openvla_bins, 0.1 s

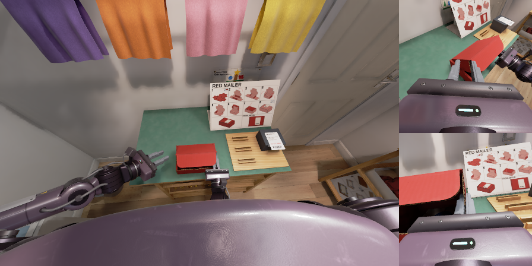R 79 118 691, -5 -88 48, 100 -2 6, 3. L -156 99 577, 61 -23 76, 71 58 -39, 26. Base. Head -5 56. Camera 1587, 0 -56 -83

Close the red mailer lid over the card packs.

128 128 128 128 128 128 11 135 121 138 114 131 126 152 128 128 128 128 128
